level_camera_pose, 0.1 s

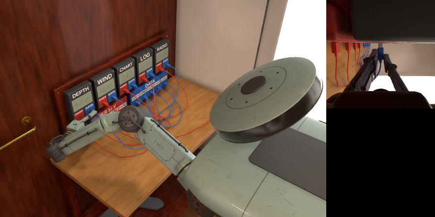R -315 862 1076, 42 -1 91, -2 -100 0, 14. Base. Camera 1832, 0 61 80, 100 0 0
R421715519542499591498400500014 B500500500

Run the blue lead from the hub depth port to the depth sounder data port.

R420715520542499591498400500000
